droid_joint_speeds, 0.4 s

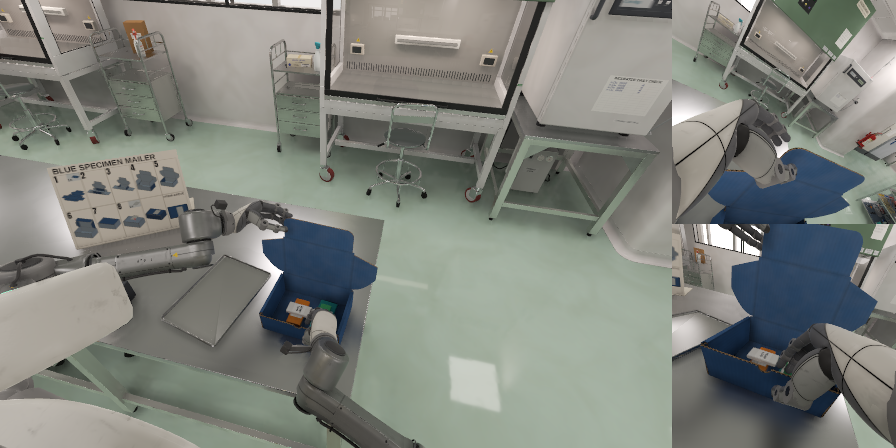R joints 22 31 -63 119 -11 -65 89, 528 -6 74, 19 42 -89, 98 -2 20, 28, tips 15 29 134, 25 73 135, 6 74 135, -11 74 131. L joints 43 57 -55 108 24 -21 127, 712 123 283, 18 -92 -35, -97 -22 8, 37, tips 14 -26 134, 25 -78 135, 6 -80 135, -11 -78 131. Torso joints 787. Base. Camera 83 -193 894, 72 19 -66, 28 -96 3

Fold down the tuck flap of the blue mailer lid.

[-0.02, 0.00, 0.00, -0.03, -0.02, 0.04, 0.01, 0.71, 0.000, 0.000, 0.000, 0.000, 0.000, 0.000, 0.000, 0.000, 0.000, 0.000, 0.000, 0.000, 0.01, -0.05, -0.01, 0.00, -0.05, -0.04, 0.03, 0.72, 0.001, -0.008, -0.001, 0.000, 0.005, -0.001, 0.000, 0.006, 0.001, 0.000, 0.003, 0.000, -0.001, 0.000, 0.000, 0.000]
